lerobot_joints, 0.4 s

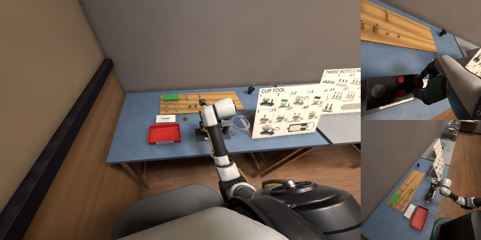R joints 11 10 116 -17 -100 39, 433 -344 127, -1 -1 -100, 69 -72 0, 11, tips 15 28 124, 15 64 125, 6 44 67, -10 40 59, -21 39 54. Torso joints 444. Base. Head -15 50. Camera 65 -23 663, 62 -17 -77, -26 -97 0
{"j1.pos": 11.1, "j2.pos": 9.9, "j3.pos": 115.7, "j4.pos": -17.0, "j5.pos": -100.1, "j6.pos": 39.3, "grip.pos": 11, "thumb_x.pos": 15.0, "thumb_y.pos": 28.1, "thumb_z.pos": 124.0, "index_x.pos": 15.2, "index_y.pos": 64.0, "index_z.pos": 125.1, "middle_x.pos": 6.3, "middle_y.pos": 44.1, "middle_z.pos": 67.1, "ring_x.pos": -9.5, "ring_y.pos": 40.1, "ring_z.pos": 59.0, "little_x.pos": -21.0, "little_y.pos": 39.4, "little_z.pos": 53.7, "t1.pos": 444.4, "forward.pos": 0.0, "left.pos": 0.0, "turn_left.pos": 0.0, "pan.pos": -15.1, "tilt.pos": 50.0}

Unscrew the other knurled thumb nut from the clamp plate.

{"j1.pos": 1.2, "j2.pos": 37.2, "j3.pos": 123.0, "j4.pos": 29.3, "j5.pos": -82.0, "j6.pos": 19.2, "grip.pos": 0, "thumb_x.pos": 17.0, "thumb_y.pos": 46.7, "thumb_z.pos": 118.6, "index_x.pos": 18.1, "index_y.pos": 46.8, "index_z.pos": 119.6, "middle_x.pos": 6.3, "middle_y.pos": 44.6, "middle_z.pos": 63.1, "ring_x.pos": -10.0, "ring_y.pos": 41.5, "ring_z.pos": 56.3, "little_x.pos": -21.0, "little_y.pos": 40.4, "little_z.pos": 52.1, "t1.pos": 444.4, "forward.pos": 0.2, "left.pos": -0.1, "turn_left.pos": 0.0, "pan.pos": -15.1, "tilt.pos": 50.0}
